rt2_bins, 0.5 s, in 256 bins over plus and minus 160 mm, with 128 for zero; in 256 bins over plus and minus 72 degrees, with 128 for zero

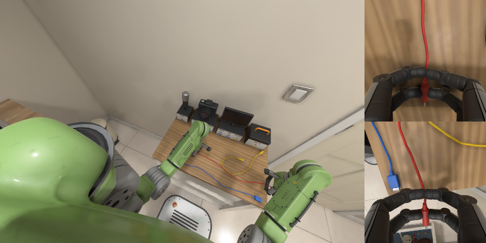R 391 -329 50, 0 1 -100, 99 -14 0, 0, tips 19 -6 129, 18 5 129, -18 10 128, -18 -11 128. L 446 94 -3, 0 0 -100, -97 23 0, 0, tips 17 5 129, 18 -6 130, -18 -10 128, -18 10 128. Base. Camera 100 30 749, 56 26 -79, 42 -91 0

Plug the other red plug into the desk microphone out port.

0 128 128 128 128 128 128 255 128 128 128 128 128 128 128 128 128 128 128 128 128 128 128 128 128 128 254 128 128 128 128 129 127 128 128 128 128 127 127 128 128 128
